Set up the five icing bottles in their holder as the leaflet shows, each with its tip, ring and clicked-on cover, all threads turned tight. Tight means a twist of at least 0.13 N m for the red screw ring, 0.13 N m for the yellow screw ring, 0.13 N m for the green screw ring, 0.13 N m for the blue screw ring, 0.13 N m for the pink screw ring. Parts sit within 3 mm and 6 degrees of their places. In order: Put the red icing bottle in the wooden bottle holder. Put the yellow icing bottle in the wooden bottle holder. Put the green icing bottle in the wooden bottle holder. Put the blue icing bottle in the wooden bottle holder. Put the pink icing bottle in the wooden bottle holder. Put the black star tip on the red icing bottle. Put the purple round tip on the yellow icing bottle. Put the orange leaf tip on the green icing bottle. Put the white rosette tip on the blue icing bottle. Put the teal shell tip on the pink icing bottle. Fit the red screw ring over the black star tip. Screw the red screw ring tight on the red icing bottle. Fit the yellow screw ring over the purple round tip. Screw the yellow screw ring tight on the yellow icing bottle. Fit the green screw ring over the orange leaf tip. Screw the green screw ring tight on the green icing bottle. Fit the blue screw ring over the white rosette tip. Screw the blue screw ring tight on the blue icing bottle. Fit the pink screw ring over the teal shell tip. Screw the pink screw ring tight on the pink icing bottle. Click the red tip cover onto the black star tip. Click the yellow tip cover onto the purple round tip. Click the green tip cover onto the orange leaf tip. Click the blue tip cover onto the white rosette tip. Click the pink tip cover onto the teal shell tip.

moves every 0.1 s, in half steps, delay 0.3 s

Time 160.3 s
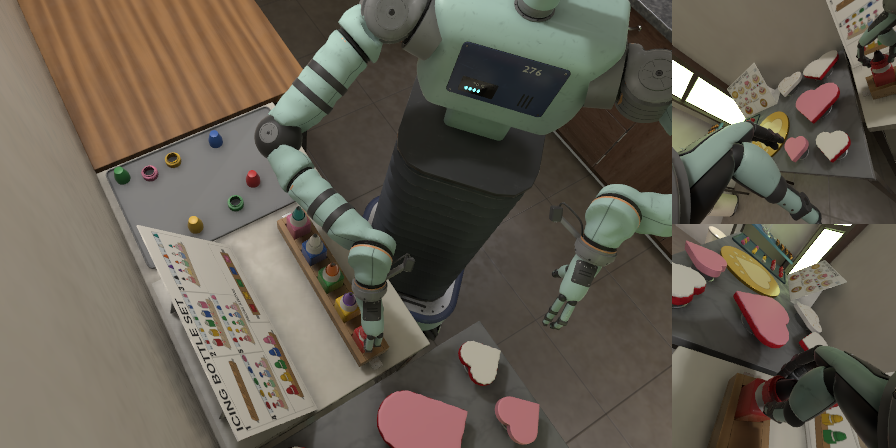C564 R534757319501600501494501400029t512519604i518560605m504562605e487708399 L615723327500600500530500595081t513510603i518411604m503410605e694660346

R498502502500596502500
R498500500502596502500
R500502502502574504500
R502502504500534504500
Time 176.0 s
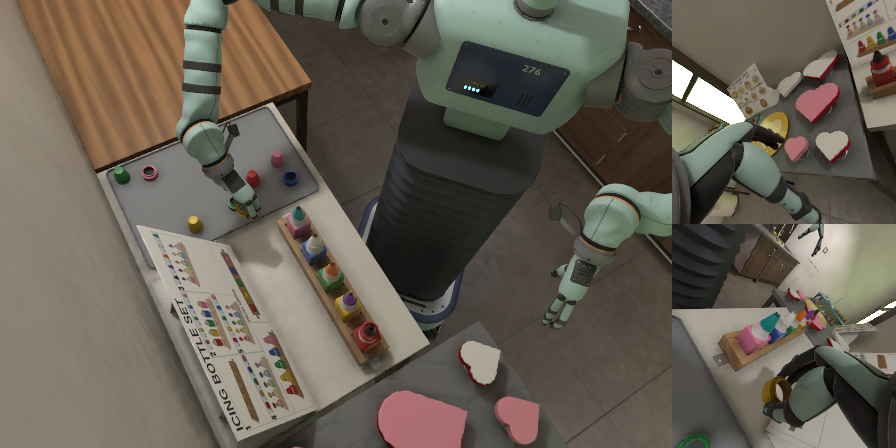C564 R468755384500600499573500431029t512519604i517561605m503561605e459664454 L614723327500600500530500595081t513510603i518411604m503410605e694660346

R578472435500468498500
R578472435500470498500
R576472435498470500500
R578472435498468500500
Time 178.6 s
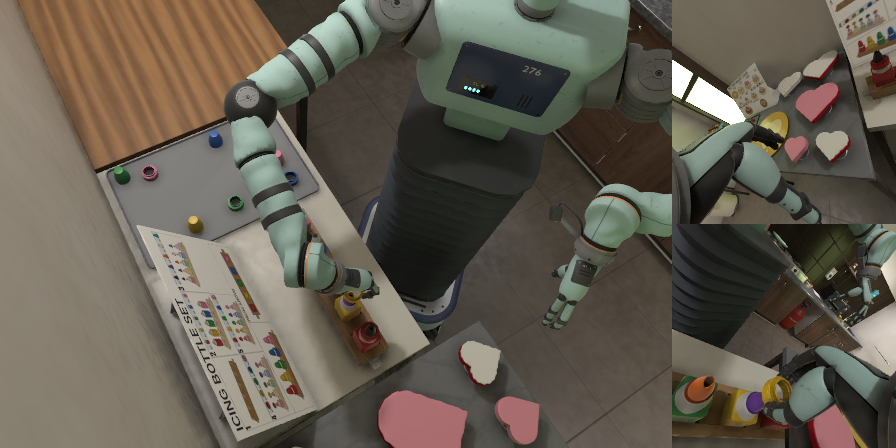C564 R524745335501600500600499506029t512519604i517561605m502561605e475680395 L614723327500600500530500595081t513510603i518411604m503410605e694660346

hold
R498510504
R496524504
R498528504
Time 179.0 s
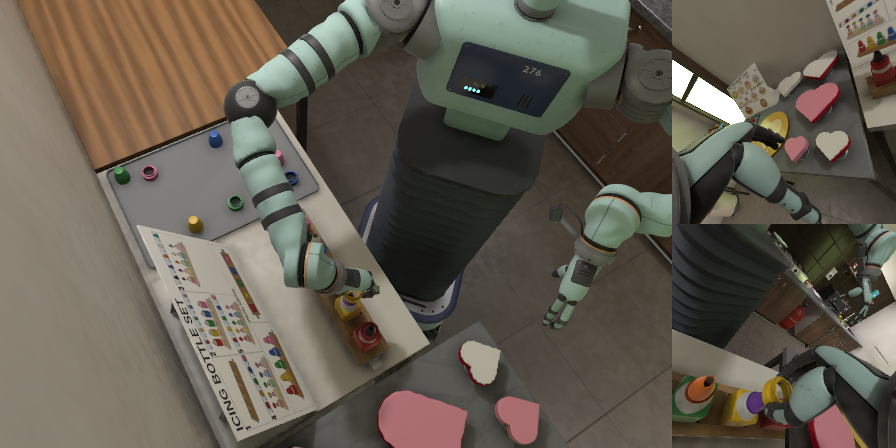C564 R524745335501600500600499506030t511518604i518560605m504561605e475680395 L614723327500600500530500595081t513510603i518411604m503410605e694660346

R498528504
R500526504
R500520502
R500514502t505528490m500488496
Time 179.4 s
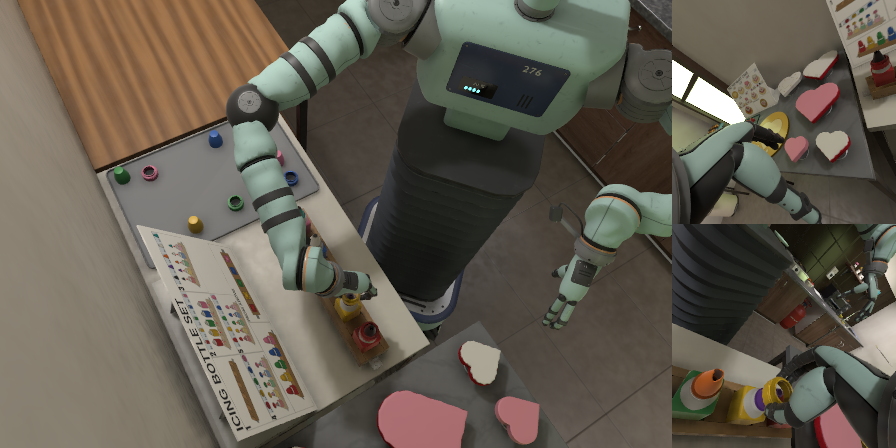C564 R523750335501600500600499505030t510518604i518560605m504561605e475683395 L614723327500600500530500595081t513510603i518411604m503410605e694660346

R500510502
R500504502
hold
hold
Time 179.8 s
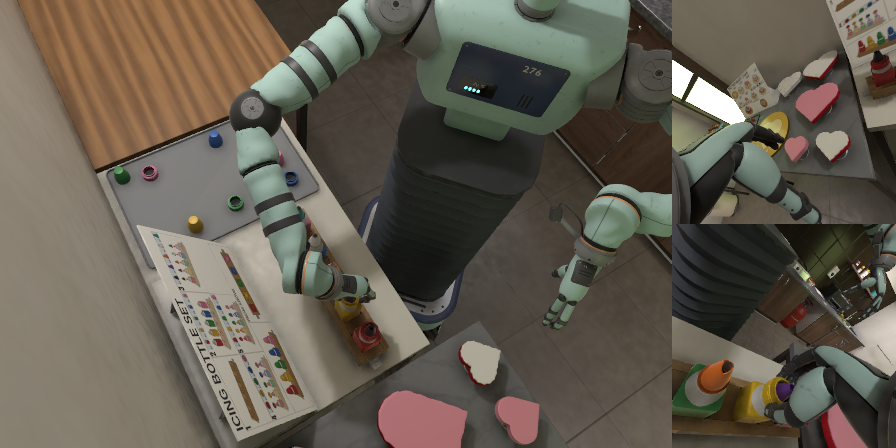C564 R523755335501600500600499506030t511518604i518560605m503561605e476686395 L614723327500600500530500595081t513510603i518411604m503410605e694660346

Re502488492
Re503462482
Re508444471
R500496502e514440467
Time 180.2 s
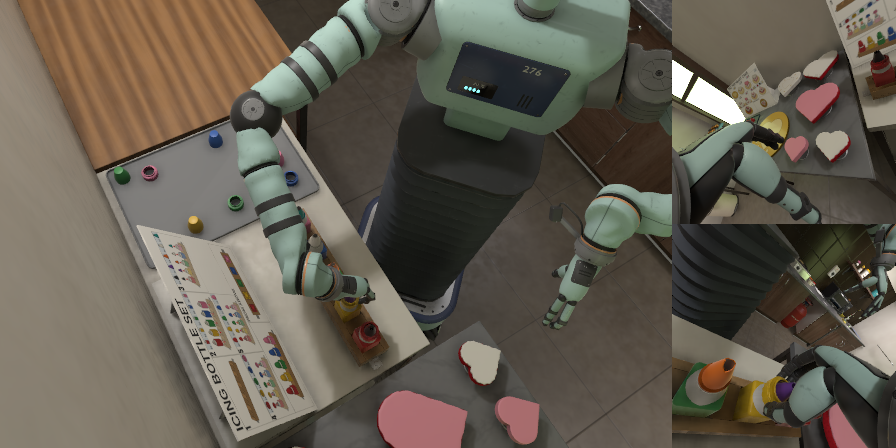C564 R523756335501600500600499506030t512518604i518560605m503561605e477686395 L614723327500600500530500595081t513510603i518411604m503410605e694660346

Re518444469
Re522450469
Re528452466
Re534452466
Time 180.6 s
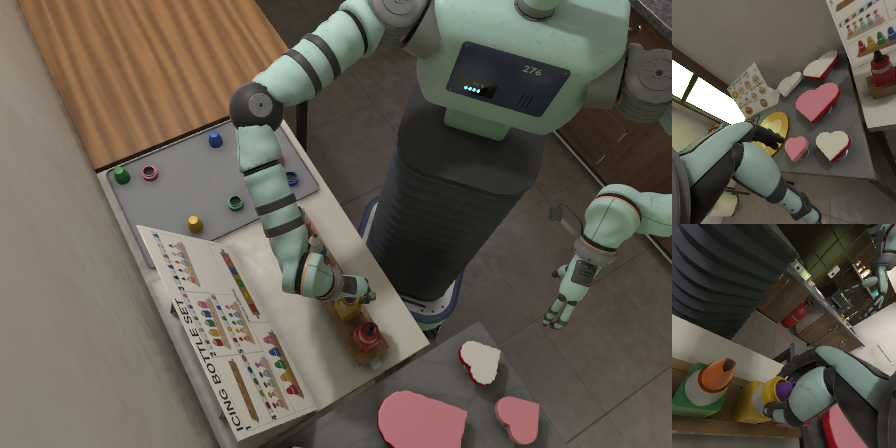C564 R524756335501600500600499505030t512518604i517560605m503561605e478675390 L614723327500600500530500595081t513510603i518411604m503410605e694660346

Re538454468
Re540462470
R500498502e536474474
R500502502e523490485
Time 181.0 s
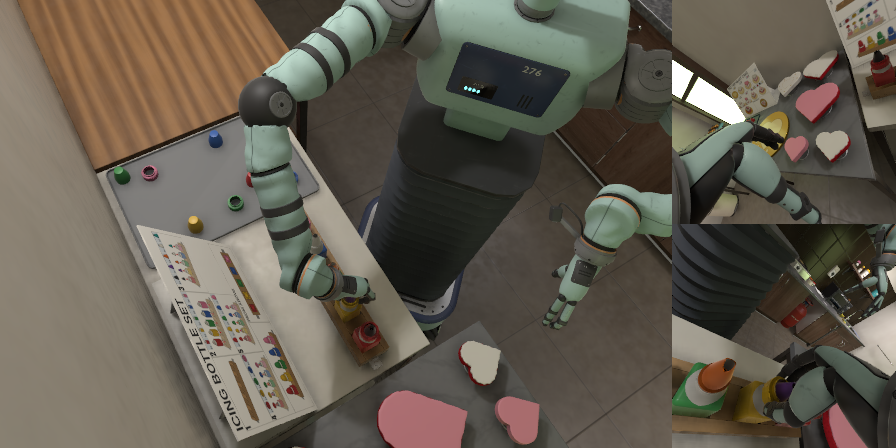C564 R523756335501600500600499506030t512518604i517560605m503561605e483664383 L614723327500600500530500595081t513510603i518411604m503410605e694660346

R502502502500516500500
R502500502500552500500
R502500504500582500500
R500498504500594500500
